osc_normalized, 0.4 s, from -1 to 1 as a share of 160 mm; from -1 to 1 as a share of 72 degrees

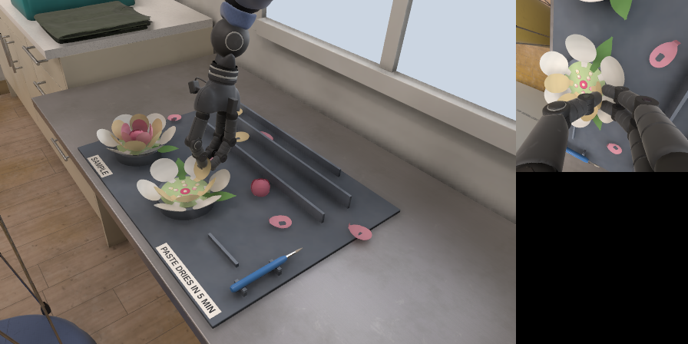R 472 -407 93, -29 5 -96, 94 -18 -29, 0, tips 0 -11 177, 15 8 178, -15 7 178. Base. Camera -132 -900 634, 69 41 -60, 53 -85 3

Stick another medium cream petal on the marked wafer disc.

[0.015, -0.005, -0.066, 0.018, 0.001, 0.005, 1.00, 0.000, 0.006, -0.006, 0.000, 0.000, 0.000, 0.000, 0.008, 0.001, 0.000, 0.000, 0.000]
